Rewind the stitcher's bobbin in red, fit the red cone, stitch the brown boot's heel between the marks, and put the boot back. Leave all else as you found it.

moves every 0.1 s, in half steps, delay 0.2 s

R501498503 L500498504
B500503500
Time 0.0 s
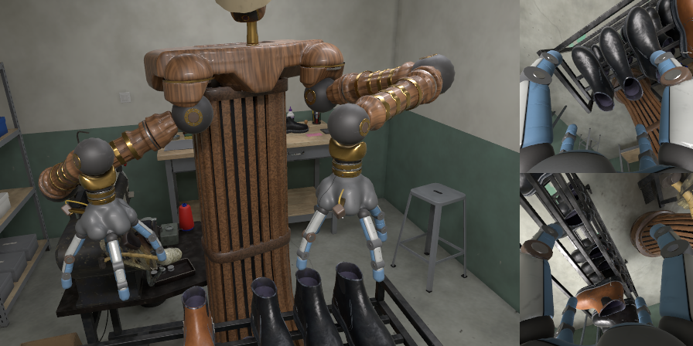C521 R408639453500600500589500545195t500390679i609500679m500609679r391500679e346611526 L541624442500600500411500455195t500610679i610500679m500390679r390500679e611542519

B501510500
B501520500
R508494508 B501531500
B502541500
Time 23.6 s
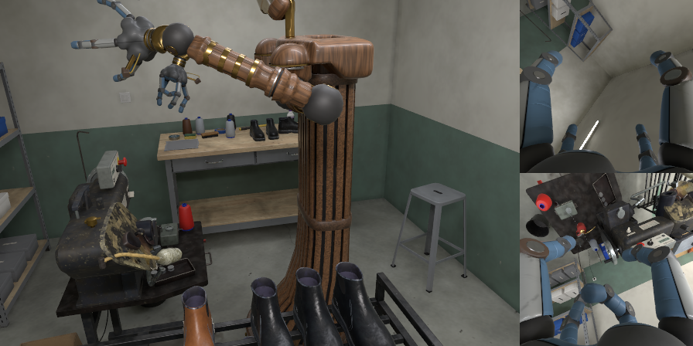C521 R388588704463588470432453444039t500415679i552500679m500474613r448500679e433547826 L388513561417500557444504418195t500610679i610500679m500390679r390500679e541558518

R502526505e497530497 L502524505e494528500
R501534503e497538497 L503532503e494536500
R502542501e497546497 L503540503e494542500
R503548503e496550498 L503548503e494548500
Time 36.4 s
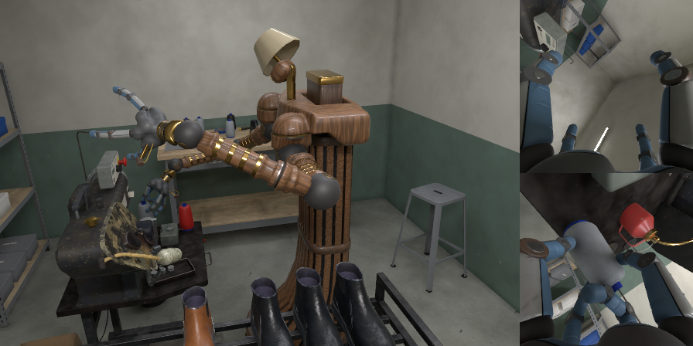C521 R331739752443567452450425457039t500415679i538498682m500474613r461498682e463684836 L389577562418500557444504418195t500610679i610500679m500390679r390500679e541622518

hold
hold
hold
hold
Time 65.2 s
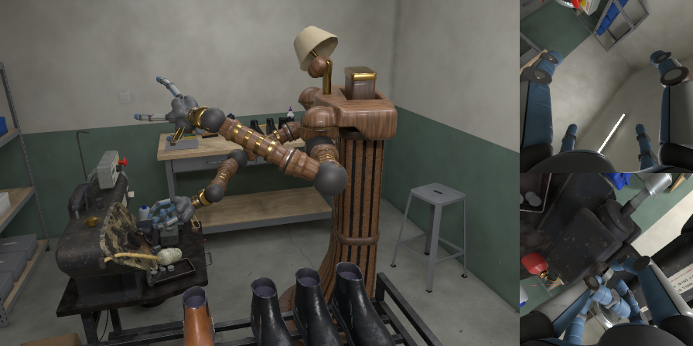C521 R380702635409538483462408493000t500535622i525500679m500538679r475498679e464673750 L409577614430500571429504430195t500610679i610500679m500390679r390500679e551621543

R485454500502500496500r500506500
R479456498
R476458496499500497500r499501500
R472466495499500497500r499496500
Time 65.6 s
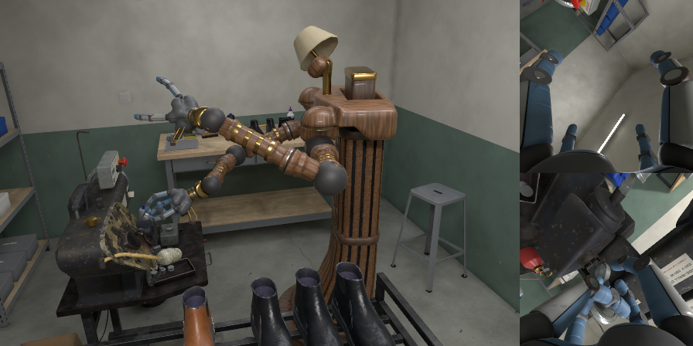C521 R377693635410540483460408493000t500534622i525500679m500538679r475503679e462668750 L409577614430500571429504430195t500610679i610500679m500390679r390500679e551621543

R469472496502500496500r499492500
R469480496r499490501
R473484497r499491501e499478482
R481492499499498497500r499496501
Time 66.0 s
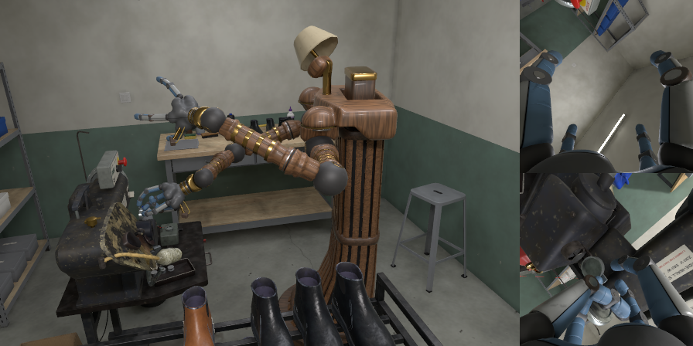C521 R370687633411543484458409492000t500535622i525500679m500538679r475499678e461663746 L410577614430500571429504430195t500610679i610500679m500390679r390500679e551621543

R485492500r500503501
R487496499r499512501
Rr496512503
R511504505499500502500r492512504
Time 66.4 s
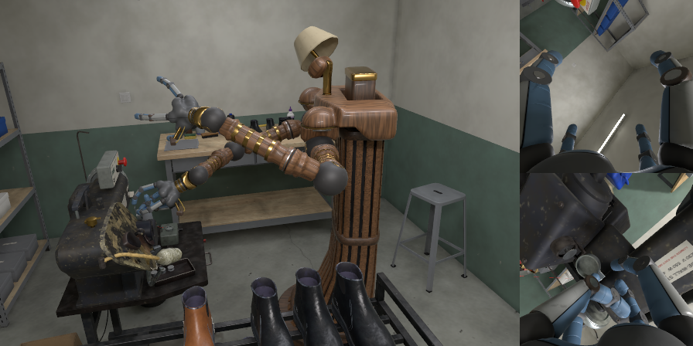C521 R366685633412544483457410492000t500534622i525500679m500538679r478493678e461659744 L410577614430500571429504430195t500610679i610500679m500390679r390500679e551621543

R531504513r495506502
R536500524498500504500r500499499
R522496531499500508500r503494498
R514498534499500508500
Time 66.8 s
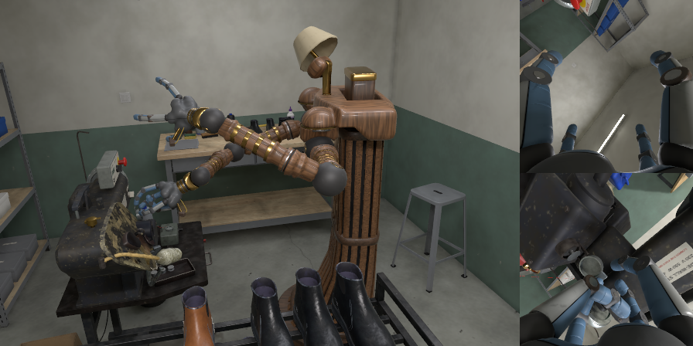C521 R369686634411543483458410492000t500535622i525500679m500538679r472506681e461661746 L409577614430500571429505430195t500610679i610500679m500390679r390500679e551622543

R514500530499500508500e497510527
R507500518
R503498508
hold
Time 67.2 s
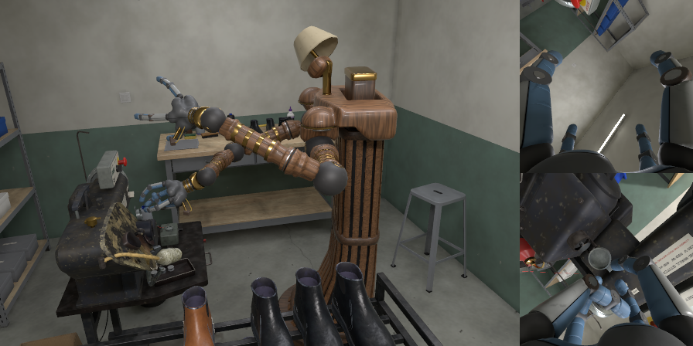C521 R372686640409538482463407493000t500535622i525500679m500538679r475500679e460664754 L410577614430500571429504430195t500610679i610500679m500390679r390500679e551621543

hold
hold
hold
hold
R499524502
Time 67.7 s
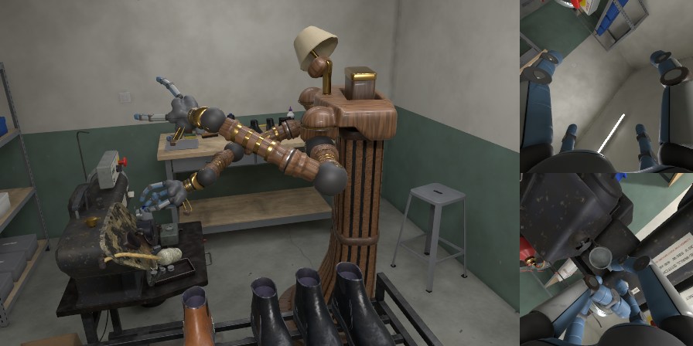C521 R372686640409538483463407493000t500535622i525500679m500538679r475500679e460664754 L410577614430500571429504430195t500610679i610500679m500390679r390500679e551621543

R497550501
R496562500e511526489
R493554501e509520489
R495542502e509518489
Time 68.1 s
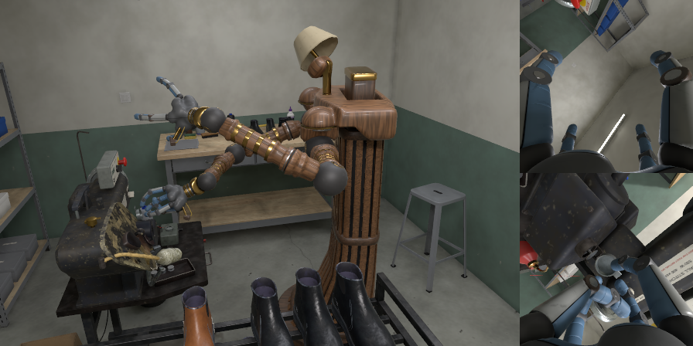C521 R371693640409538483463407493000t500534622i525500679m500538679r475500679e461667754 L410577614430500571429504430195t500610679i610500679m500390679r390500679e551621543

R499532502e508516490
R501522503e506510492
R499514502
R499508502
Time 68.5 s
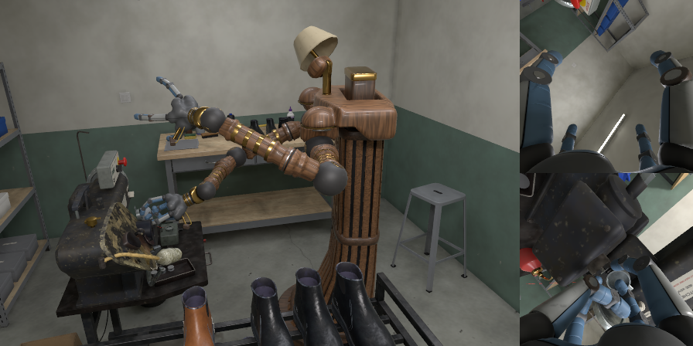C521 R370702640409538483463407493000t500535622i525500679m500538679r475500679e463671753 L409577614430500571429504430195t500610679i610500679m500390679r390500679e551621543

R502506501
Ri499498501
Ri499497501r501497500
Ri499495501r501495500
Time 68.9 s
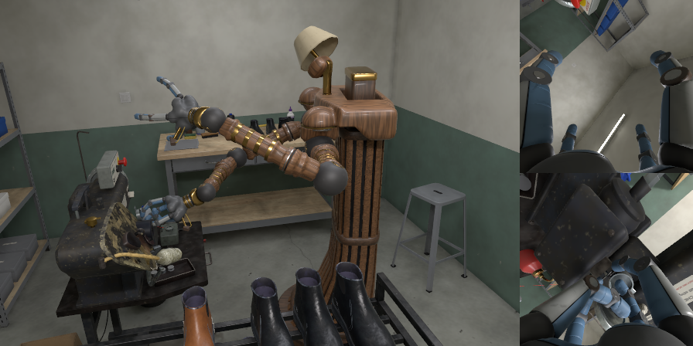C521 R370704640409537483463407493000t500534622i525502679m500538679r475502679e463672753 L410577614430500571429504430195t500610679i610500679m500390679r390500679e551621543

Ri500493501r501493501
Ri492494500r508494500
Ri492493500r508494500
Rr508493500
Ri492493499
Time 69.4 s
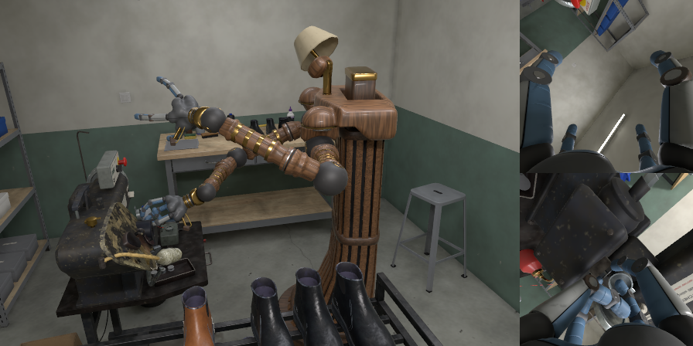C521 R370703640409537483463407493000t500535622i523501681m500538679r476500680e463672753 L410577614430500571429504430195t500610679i610500679m500390679r390500679e551622543

Ri491493498r508493499
Rr510493497
hold
hold
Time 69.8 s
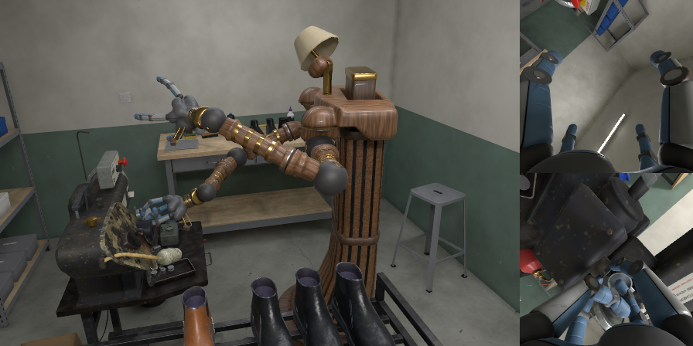C521 R370703640409537483464407493000t500534622i522500683m500538679r476500683e463672752 L410577614430500571429504430195t500610679i610500679m500390679r390500679e551622543

hold
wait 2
R501500503
R501492503
R501488503
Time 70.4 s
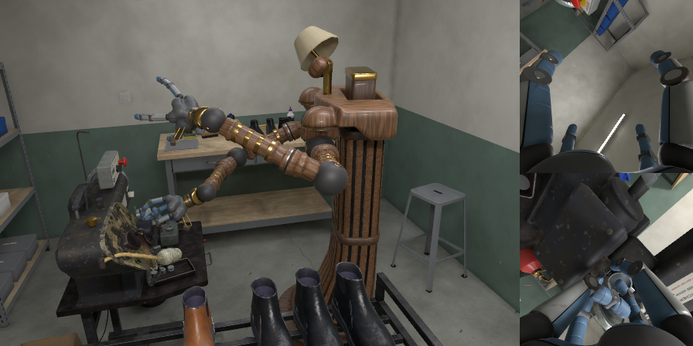C521 R370703640409537483464407493000t500534622i522500683m500538679r477500683e463672753 L410577614430500571429504430195t500610679i610500679m500390679r390500679e551622543

R505486504i490497496
R509480504r510498496
R514472508i491499497r510499497
R524456530i491498497r510499497e490486528
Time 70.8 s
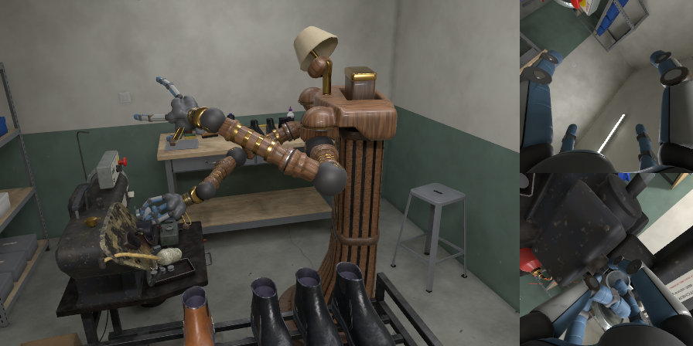C521 R370701640409538483463407493000t500535622i522494683m500538679r477494683e463671753 L409577614430500571429505430195t500610679i610500679m500390679r390500679e551622543

R534446553500498500500e486488559
R532464579500494500500i490498497r510498497e489502589
R524492597500490500500e496516609
R519506605500490500500e505522617
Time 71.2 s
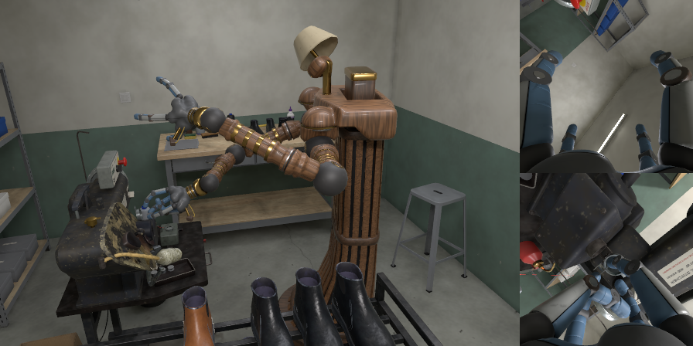C521 R375693645409538482463407493000t500534622i522492684m500538679r477493684e461669761 L410577614430500571429504430195t500610679i610500679m500390679r390500679e551621543

R517510605500490500500e513520618
R518512603500488500500e520518619
R518514603500488500500e527516617
R514520601500488500500e533516612
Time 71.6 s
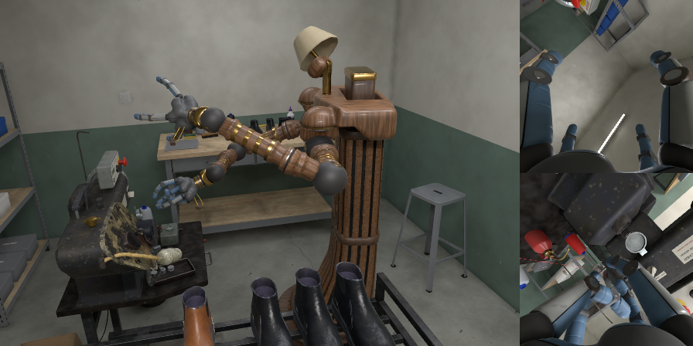C521 R380693666411537475464407490000t500535622i522491685m500538679r477491685e462673787 L409577614430500571429504430195t500610679i610500679m500390679r390500679e551622543

R507530596500488500500e539516603
R500546589500490500500e542520591
R494558582500490500500e545520579
R488568575500490500500e545522569
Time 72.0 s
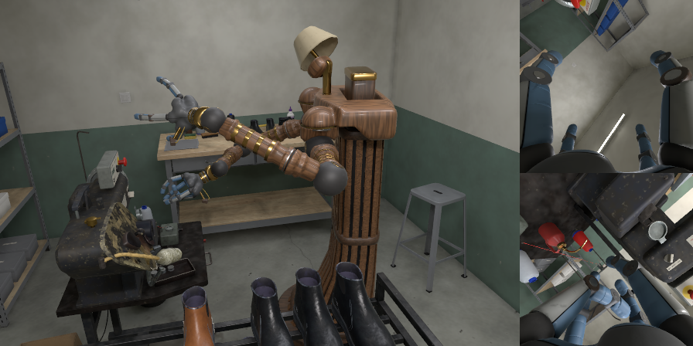C521 R383698687413537467465407487000t500535622i522491685m500538679r477491685e469677812 L410577614430500571429504430195t500610679i610500679m500390679r390500679e551622543

R485572572500490500500e544520562
R484574569498488499500
R486570566499490497500
R486566559501492498500
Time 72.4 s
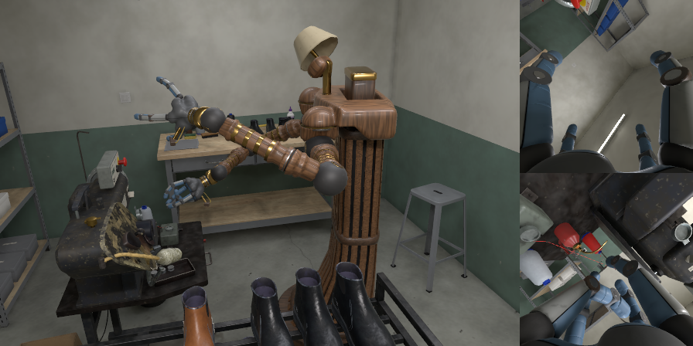C521 R380712703416537461467407484000t500534622i522491685m500538679r477491685e480682828 L410577614430500571429504430195t500610679i610500679m500390679r390500679e551622543

R485558550500494500500e524512521
R484552539e517512511
R485548531
R485544526
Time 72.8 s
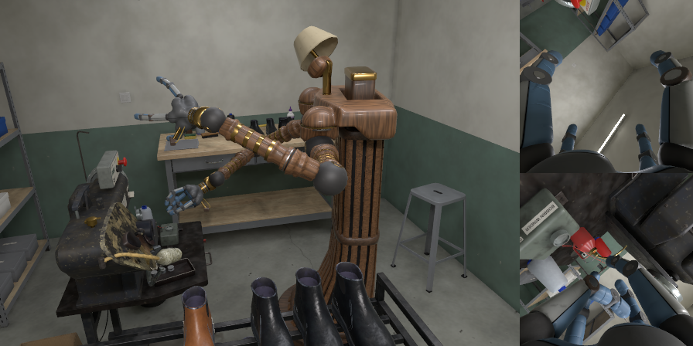C521 R377727716419537456467407482000t500535622i522491685m500538679r477491685e488686836 L410577614430500571429504430195t500610679i610500679m500390679r390500679e551622543

R486538522
R494522515
hold
hold
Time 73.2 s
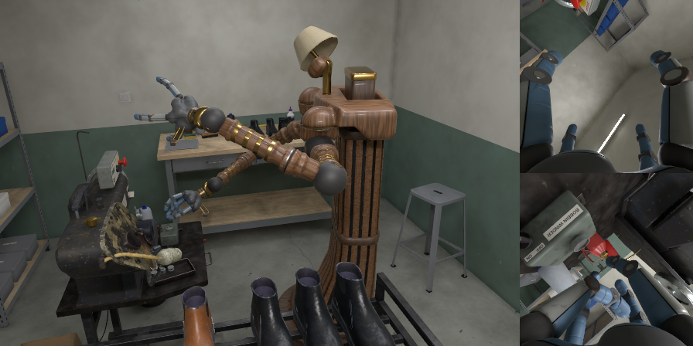C521 R373737721419537455467407482000t500534622i522491685m500538679r477491685e491691836 L409577614430500571429504430195t500610679i610500679m500390679r390500679e551622543

hold
R502498501
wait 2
R498516499496500509500
R495536496491500516500
